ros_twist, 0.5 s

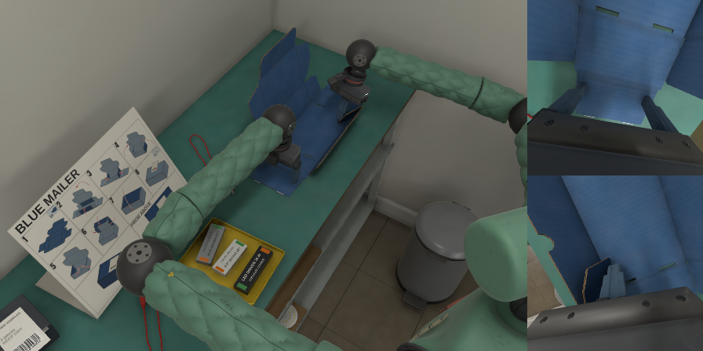R 801 -376 31, -4 25 -97, 99 15 0, 0. L 752 -85 15, 2 -6 -100, -94 -34 0, 100. Base. Camera 36 543 1127, 50 -40 -77, -62 -79 1

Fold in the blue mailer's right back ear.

right_twist: {linear: {x: 0.147, y: -0.118, z: 0.012}, angular: {x: 0.10, y: 0.04, z: -0.37}}
right_gripper: {position: 0.000}
left_twist: {linear: {x: 0.000, y: -0.001, z: 0.000}, angular: {x: 0.00, y: 0.00, z: 0.00}}
left_gripper: {position: 0.100}
cmd_vel: {linear: {x: 0.000, y: 0.000}, angular: {z: 0.002}}
